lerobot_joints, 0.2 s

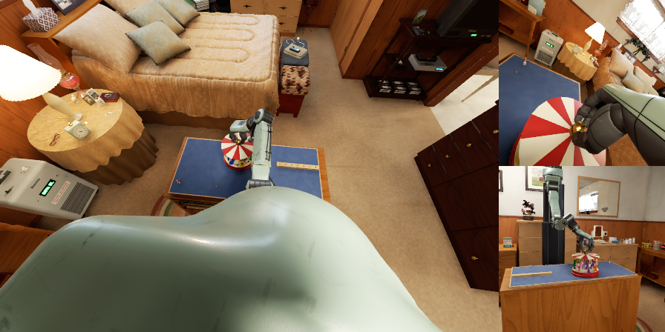R joints -17 27 75 37 -85 -64, 597 297 951, 0 5 -100, 11 99 5, 17, tips 19 36 149, 31 71 150, 8 73 150, -13 50 69. Torso joints 762. Base. Head 21 62. Camera 69 23 1726, 45 17 -88, 37 -93 0
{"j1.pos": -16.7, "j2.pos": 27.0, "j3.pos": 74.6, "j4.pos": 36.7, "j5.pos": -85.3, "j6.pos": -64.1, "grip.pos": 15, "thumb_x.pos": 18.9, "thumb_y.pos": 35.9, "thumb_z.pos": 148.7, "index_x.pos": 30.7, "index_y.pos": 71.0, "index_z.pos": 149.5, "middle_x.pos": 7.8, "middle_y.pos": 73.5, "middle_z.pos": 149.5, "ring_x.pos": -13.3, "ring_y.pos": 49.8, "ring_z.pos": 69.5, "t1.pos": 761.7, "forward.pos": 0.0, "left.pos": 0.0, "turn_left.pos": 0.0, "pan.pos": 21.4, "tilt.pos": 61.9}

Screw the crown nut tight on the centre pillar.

{"j1.pos": -18.5, "j2.pos": 20.9, "j3.pos": 84.3, "j4.pos": 29.4, "j5.pos": -77.1, "j6.pos": -45.6, "grip.pos": 2, "thumb_x.pos": 20.7, "thumb_y.pos": 51.8, "thumb_z.pos": 144.6, "index_x.pos": 29.5, "index_y.pos": 64.7, "index_z.pos": 147.5, "middle_x.pos": 7.6, "middle_y.pos": 67.6, "middle_z.pos": 147.4, "ring_x.pos": -13.3, "ring_y.pos": 50.8, "ring_z.pos": 67.5, "t1.pos": 761.9, "forward.pos": 0.2, "left.pos": 0.0, "turn_left.pos": 0.0, "pan.pos": 21.3, "tilt.pos": 61.9}
